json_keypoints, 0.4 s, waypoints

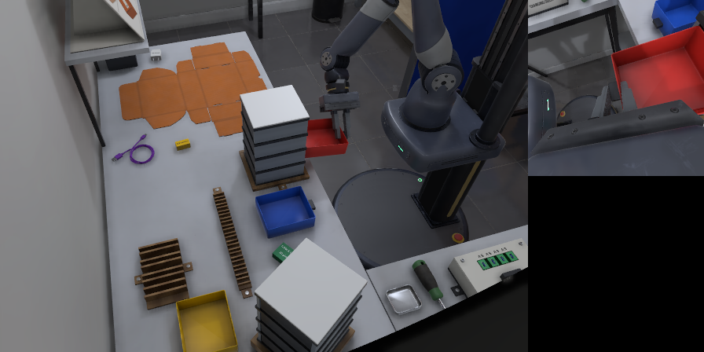R 369 52 78, 7 72 -69, 100 -2 9, 20. Base. Camera 828 901 969, -16 -64 -76, -97 25 -1
{"arm": {"points": [360.0, -34.9, 160.4, 349.0, 52.3, 76.4, 388.9, 51.5, 79.9]}, "base": [0.0, 0.0, 0.000]}

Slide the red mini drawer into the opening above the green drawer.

{"arm": {"points": [376.8, -41.1, 172.4, 365.5, 45.2, 89.2, 385.6, 45.8, 89.5]}, "base": [-0.1, -0.2, 0.000]}
